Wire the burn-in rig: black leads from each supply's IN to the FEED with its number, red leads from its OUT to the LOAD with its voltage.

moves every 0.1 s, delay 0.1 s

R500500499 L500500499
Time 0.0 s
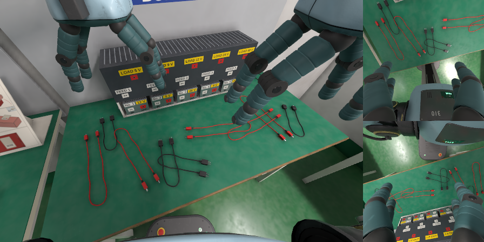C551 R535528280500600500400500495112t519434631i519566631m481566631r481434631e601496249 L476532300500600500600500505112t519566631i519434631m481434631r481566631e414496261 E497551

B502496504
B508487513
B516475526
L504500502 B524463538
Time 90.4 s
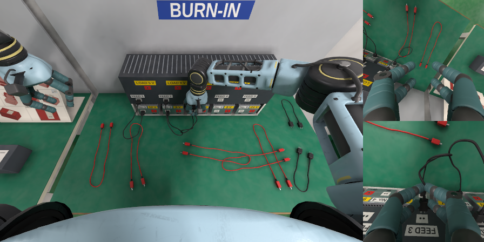C557 R518625347499600506400500493000t518498630i519507630m481514630r481487630e579549302 L415574315500600500409500458029t519523631i519477631m481477631r481523631e377541252 E500557

R501500503
R501500506
R501500509
R501499509
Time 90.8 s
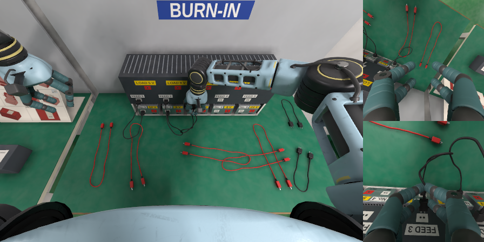C557 R518626348499600506400500493000t518498630i519507630m481514630r481487630e578549302 L415574316500600500409500458029t519523631i519477631m481477631r481523631e377541253 E500557

R501499508
R501499508501501500500
R501499507
R501500507
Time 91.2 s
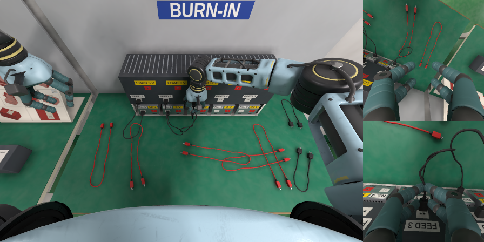C557 R518626351499600506400500493000t518498630i519507630m481514630r481487630e577550302 L415574315500600500409500458029t519523631i519477631m481477631r481523631e377541252 E500557

R501500507501500500500
R501499507502500500500
R501499509504500500500
R501499511505500500500
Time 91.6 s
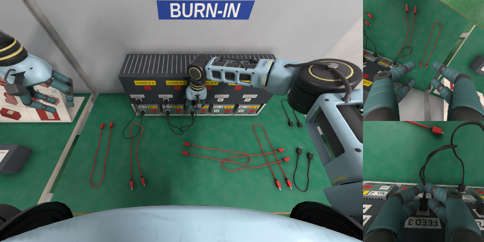C557 R518626354500600507400500494000t518498630i519507630m481514630r481487630e575550303 L415574316500600501409500458029t519523631i519477631m481477631r481523631e377541253 E500557

R501500512505500500500
R501500513505500500500
hold
hold
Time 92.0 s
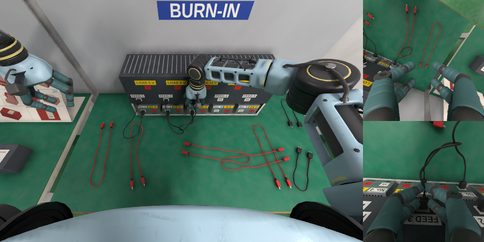C557 R517626357500599512400501494000t518498629i519507630m481514630r481487630e575550304 L415574316500600501409501458029t519523631i519477631m481477631r481523631e377541254 E500557

R501500507t500536465
R501500504
R501499503
hold
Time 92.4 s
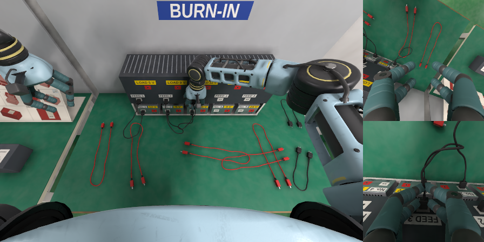C557 R517626357500599513400501494000t518498629i519507630m481514630r481487630e575551304 L415574316500600501409500458029t519523631i519477631m481477631r481523631e377541254 E500557

hold
R501499504
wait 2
R501499501 L509503494500507500500t500497500i500505499m500506499r500495499
R501499499t501536466i500451440m500450445r500550445 L518508487500516500500t500484495i500524491m500525491r500476491
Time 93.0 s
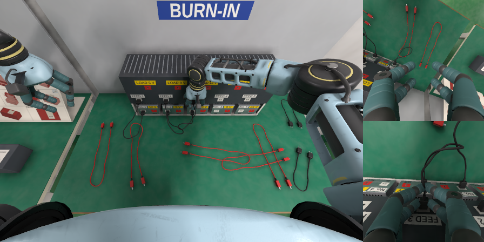C557 R518626356500599513400501494000t518498629i519507630m481514630r481487630e575550304 L415574316500600501409500458029t519523631i519477631m481477631r481523631e377540254 E500557

R501499498t501526479i500458460m500456463r500544463 L526519481500527500500t500495499i500508498m500509498r500491498
Rt500502496i500485490m500481490r500519490 L529529478500536500500t500483493i500525489m500525488r500475489
Rt500482501i500512500m500505500r500494500 L528537477499544500500t500506503i500489504m500488504r500511504
Rt500479502i500518501m500509501r500490501 L526541478499548500500
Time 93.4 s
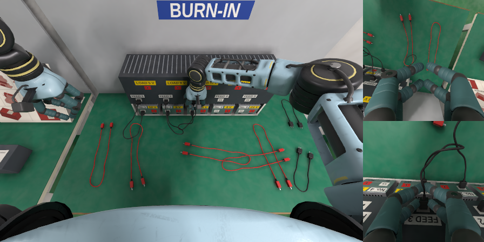C557 R518626355500599513400501494000t518495629i519506629m481515630r481486630e576550303 L423580310500600501401500487000t519509627i519496625m481495626r481506626e377542251 E500557

Rt500481502i500521502m500509501r500490501 L524543480499550500500i500485506
Rt500492501i500513502 L522543482500551499500m500493502
Rt500499500i500504500m500502500r500498500 L520542484500552499500
R501500499i500499500 L519540484500552499500
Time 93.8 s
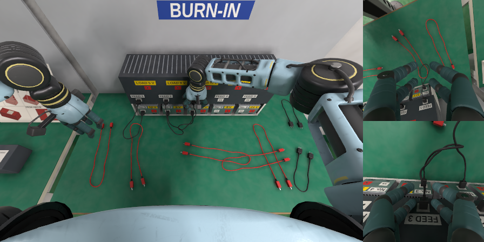C557 R518626355500599514400501494033t518476631i519525631m481523631r481476631e576550303 L430595304500600500410500543021t519519631i519482631m481481631r481519631e376545250 E500557

Ri500498500m500499500r500501500 L519539485500552500500e502502506
R501498498 L519538485500552500500
R501489492 L519538485500552500500
R501479484i500499500 L518538485500551499500
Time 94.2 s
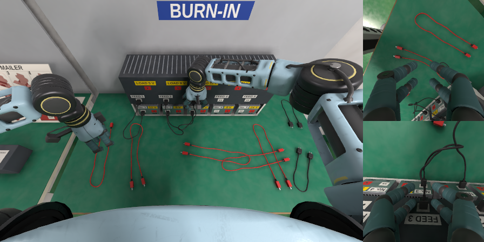C557 R518626355500599514400501494030t518477631i519523631m481523631r481477631e576550303 L436609299499600500449500586022t519519631i519481631m481481631r481519631e376547252 E500557

R501471467e518480495 L518538484500551499500
R501469451499502500500e524478492 L518538484500551499500
R503476444498503500500e524480491 L519539484500552500500
R507483446498505500500e524484490 L520540484500552500500
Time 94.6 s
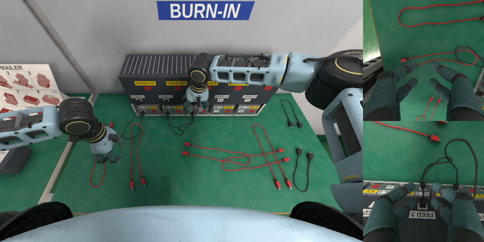C557 R517617344500599514400501495030t518477631i519523631m481523631r481477631e582545301 L442622294500600499505501600022t519519631i519481631m481481631r481520631e378549256 E500557

R518485455498506500500 L521541484500551500500
R531482464497508500500 L521541483500550499500e514508530
R548474472496510500500 L522538482500545499500
R562466477496512501500 L523533481501540499500
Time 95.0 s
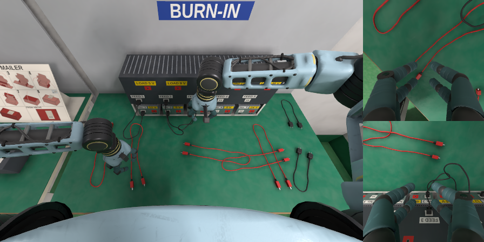C557 R523612330501599512400500502030t518477631i519523631m481523631r481477631e591540297 L449635290499600499559501581022t519519631i519481631m481481631r481520631e381552266 E500557

R571461481495514501500 L523525481501533499500
R575459483495515501500 L522519482501528500500
R575459484495515500500e549496447 L516519486500523500500
R575459484495515500500e542498446 L510521491500519500500
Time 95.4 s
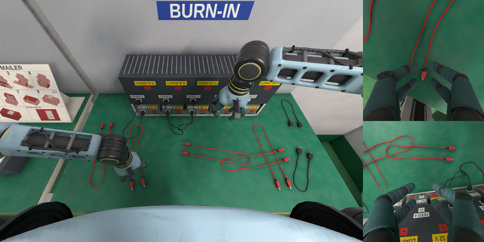C557 R545599324500600508401499517030t518477631i519523631m481523631r481477631e609537284 L455644284499600500585501553022t519519631i519481631m481481631r481520631e387555275 E500557

R575459484495515500500e536500445 L504516495500513500500
R574459484496514500500 L502509498
R571461485496513500500
R566464486496511500500
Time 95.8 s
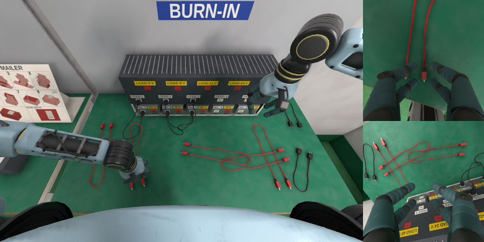C557 R569586319500600504405499533030t518477631i519523631m481523631r481477631e622537265 L457649283499600500592501540022t519519631i519481631m481481631r481520631e390558279 E500557

R556469488497509500500
R545475490498507500500 L499500499
R528484493
R515491496
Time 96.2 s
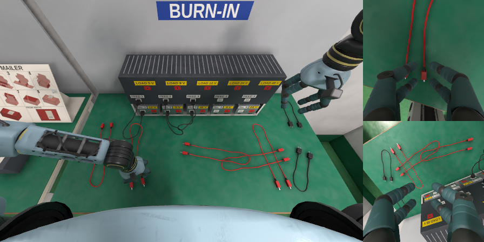C557 R587576316499600501409499542029t518477631i519523631m481523631r481477631e627540253 L457649283499600500592501540022t519519631i519481631m481481631r481520631e390558280 E500557

hold
R501498499
hold
hold
hold
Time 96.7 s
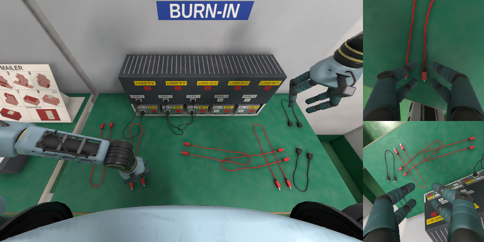C557 R590575315500600501410499543029t518477631i519523631m481523631r481477631e627541252 L457649283499600500592501540022t519519631i519481631m481481631r481520631e390558279 E500557

hold
R498499499 L499500499
hold
hold
L499500499
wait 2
L500505500500500499500
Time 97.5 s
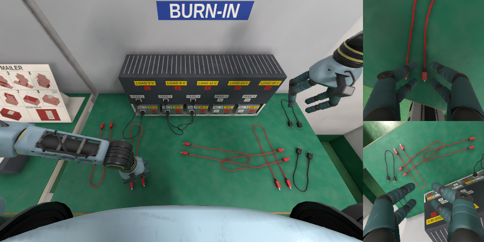C557 R589575316500600501410500543029t518477631i519523631m481523631r481477631e627541252 L457649283499600500592501540022t519519631i519481631m481481631r481520631e390558279 E500557

L501511500
L501517500
L501520500
L501518500
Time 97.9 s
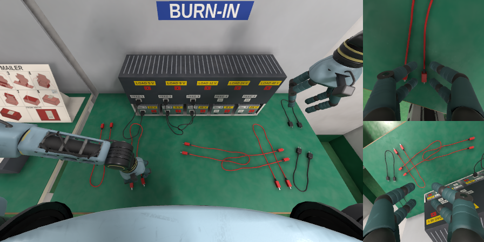C557 R589575316500600501410500543029t518477631i519523631m481523631r481477631e627541252 L457652283500600500592500540022t519519631i519481631m481481631r481520631e391559280 E500557

L500515499
L500510499
hold
hold
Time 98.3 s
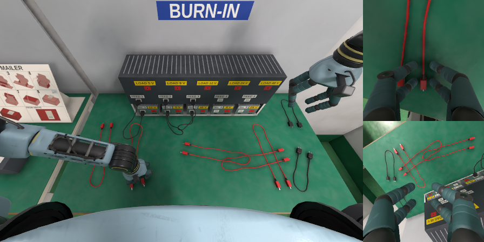C557 R589575316500600501410500543029t518477631i519523631m481523631r481477631e627541252 L457657283500600500592500540022t519519631i519481631m481481631r481520631e393562281 E500557

hold
Lt500495500i500505500m500505500r500496500
hold
Lt500495500i500506500
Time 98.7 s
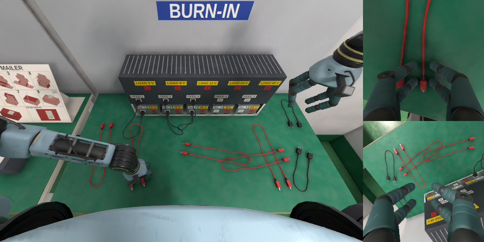C557 R589575316500600501410499543029t518477631i519523631m481523631r481477631e627541252 L458658283500600500592500540020t519517631i519481632m481482631r481518631e393562281 E500557

Lt500495500i500506499m500505500r500496500
Lt500495500i500507499m500505500r500496500
R500500499 Lt500495500m500505500r500496500
Lt500495500m500501500r500501500
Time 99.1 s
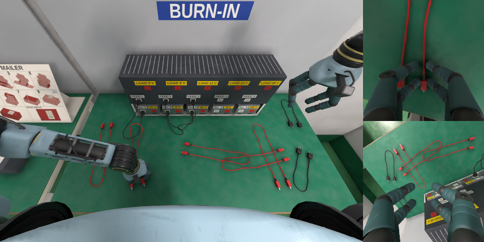C557 R589575316500600501410500543029t518477631i519523631m481523631r481477631e627541252 L457658283500600500592500540010t519511631i519484632m481487631r481514631e393562281 E500557

Lt500495500i500506500m500499500
Lt500494500i500505500
Lt500494499i500505500m500501499
Lt500494499i500506499
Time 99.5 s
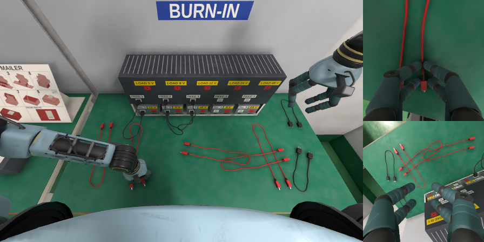C557 R589575316500600501410499543029t518477631i519523631m481523631r481477631e627541252 L458657283500600500592500540000t519506632i519490631m481486632r481515631e392562281 E500557

Lt500494499i500506499
Li500507499
hold
Lt500495498i500505498m500501500r500499500
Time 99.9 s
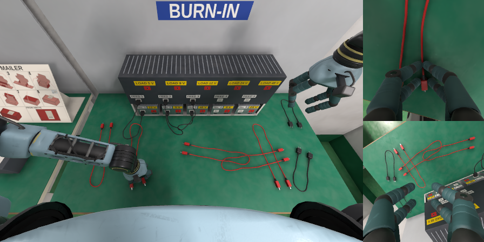C557 R589575315500600501410499543029t518477631i519523631m481523631r481477631e627541252 L458657283500600500592500540000t519506633i519491633m481487631r481516631e392562281 E500557

Lt500478487i500530481m500526486r500473486
Lt500464472i500547456m500545463r500454464
Lt500457457i500551433m500549442r500450443
Lt500458459i500550434r500451444
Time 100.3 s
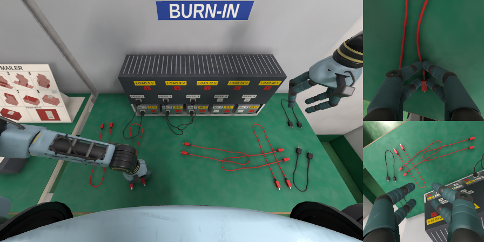C557 R589575315500600501410499543029t518477631i519523631m481523631r481477631e627541252 L458657283500600500592500540000t519503631i519492632m481490630r481512630e392562281 E500557

L499498499t500461461i500550435m500548443
L499494499t500461462r500451445
L499488499
L500481499
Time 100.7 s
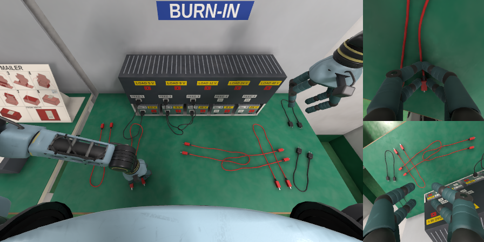C557 R589575315500600501410500543029t518477631i519523631m481523631r481477631e627541252 L458657283500600500592500540000t519502630i519493631m481490630r481512630e392562281 E500557

L500477499
L500475499
L499482499
hold
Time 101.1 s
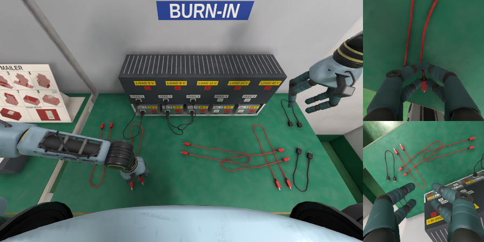C557 R589575315500600501410500543029t518477631i519523631m481523631r481477631e627541252 L458649283500600500592500540000t519502630i519493631m481490630r481512630e390559280 E500557

hold
hold
hold
L501496508500492500500
L502493517500483500500
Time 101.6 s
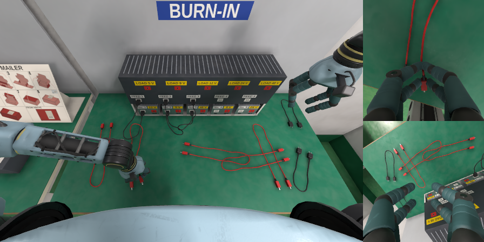C557 R589575315500600501410500543029t518477631i519523631m481523631r481477631e627541252 L457648283500600500592500540000t519502630i519493631m481490630r481512630e390558279 E500557

L503490527499471499500
L504489532499463499500
L504488533499457499500
L504488533500454499500
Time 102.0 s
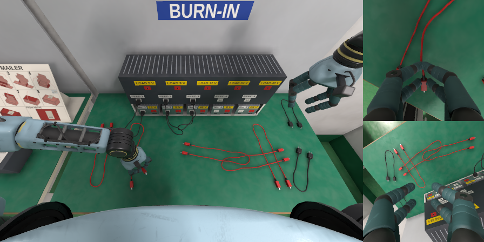C557 R589575315500600501410500543029t518477631i519523631m481523631r481477631e627541252 L459645291501600499574500567000t519502630i519493631m481490630r481512630e390557280 E500557

L504489531500453499500
L503489530500453499500e504498505
L503489528500454499500e505497506
L503489528501454499500
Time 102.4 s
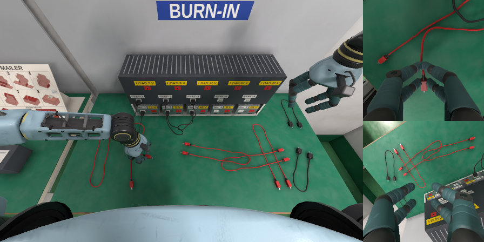C557 R589575315500600501410500543029t518477631i519523631m481523631r481477631e627541252 L460641302502600499530500595000t519502630i519493631m481490630r481512630e391557281 E500557

L504490527501453499500
L504490527501453499500
L503490527501453498500
L503490527501453499500
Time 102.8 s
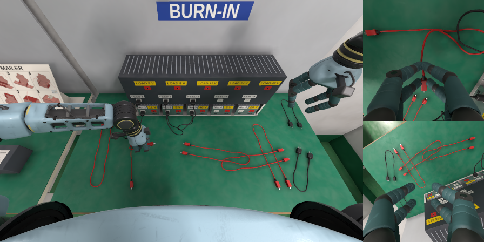C557 R589575315500600501410500543029t518477631i519523631m481523631r481477631e627541252 L461638311503600501477500597000t519502630i519493631m481490630r481512630e393557283 E500557

L503490528502453499500
L503490528502453499500e510498510
L503490529502453499500
L503490530502454499500
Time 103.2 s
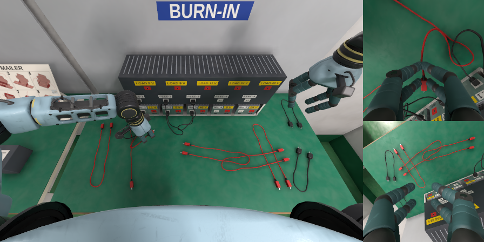C557 R589575315500600501410500543029t518477631i519523631m481523631r481477631e627541252 L463635321503600504431499572000t519502630i519493631m481490630r481512630e395557285 E500557

L503490532502456499500
L503493533502458499500
L502505535501461500500
L501517538501466500500
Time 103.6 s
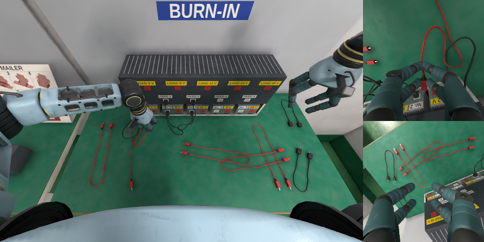C557 R589575315500600501410500543029t518477631i519523631m481523631r481477631e627541252 L464632332501600507405499530000t519502630i519493631m481490630r481512630e399557288 E500557

L500531537501477500500
L500539534e527517514
L499539525
L499533517501499500500
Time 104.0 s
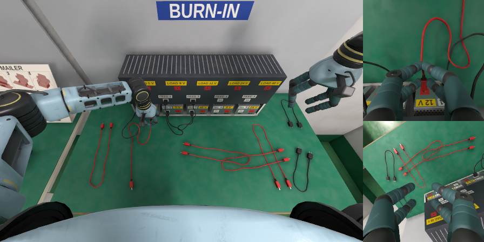C557 R589575315500600501410500543029t518477631i519523631m481523631r481477631e627541251 L464642344499600507400499505000t519502630i519493631m481490630r481512630e407562293 E500557

L499521508
L499510503
hold
hold
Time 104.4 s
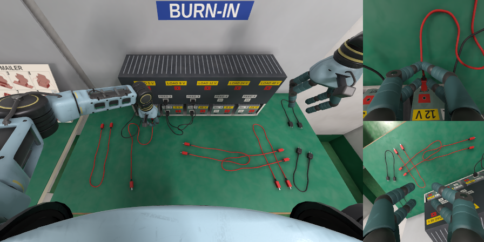C557 R589575315500600501410500543029t518477631i519523631m481523631r481477631e627541251 L464649347499600507400499504000t519502630i519493631m481490630r481512630e412565295 E500557

hold
L500500503
L500500506
L500500509
L500499509
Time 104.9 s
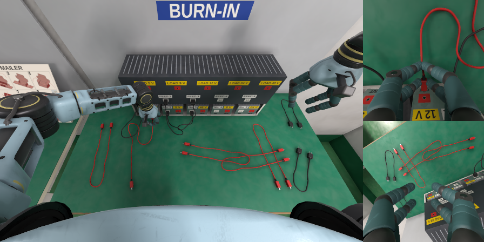C557 R589575315500600501410500543029t518477631i519523631m481523631r481477631e627541251 L464649348499600507400499505000t519502630i519493631m481490630r481512630e412565295 E500557

L499499509
L499499508
L499500507
L500499506
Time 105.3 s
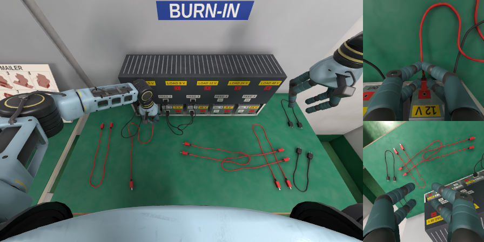C557 R589575315500600501410500543029t518477631i519523631m481523631r481477631e627541251 L464649351499600507400499505000t519502630i519493631m481490630r481512630e414566296 E500557

L499499507501500500500
L499498507502500500500
L499498509503500500500
L500498510504500500500
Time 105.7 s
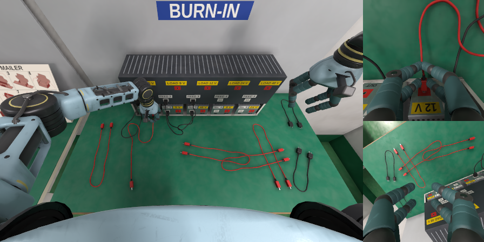C557 R589575315500600501410499543029t518477631i519523631m481523631r481477631e627541252 L464649353499600508400499505000t519502630i519493631m481490630r481512630e416566297 E500557

L500499512505500500500
L499499513505500500500
hold
L499499509
